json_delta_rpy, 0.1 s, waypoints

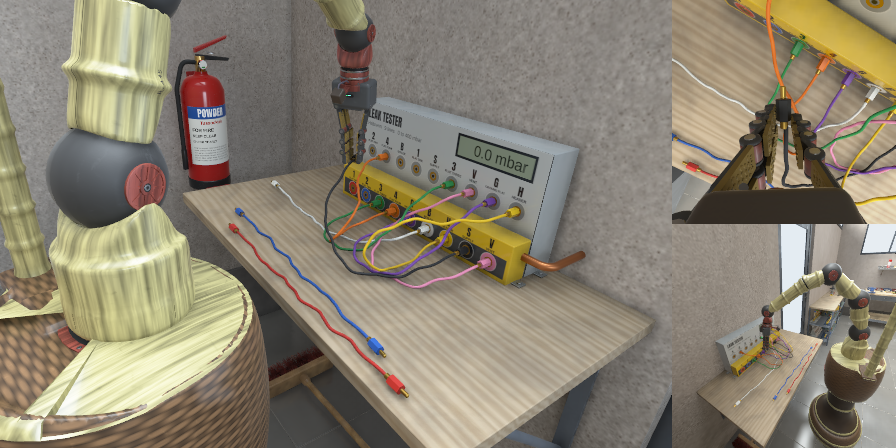R 663 143 199, 13 4 -99, 29 -96 -1, 16. Base. Camera -174 -527 527, 68 59 -43, 66 -75 4

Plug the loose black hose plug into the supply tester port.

{"arm": {"position": {"x": 20.0, "y": -32.8, "z": -2.7}, "rotation": {"roll": -0.5, "pitch": -0.3, "yaw": -5.8}, "grip": 0.00}, "base": {"forward": 0.1, "left": -0.1, "turn_left": 0.0}}
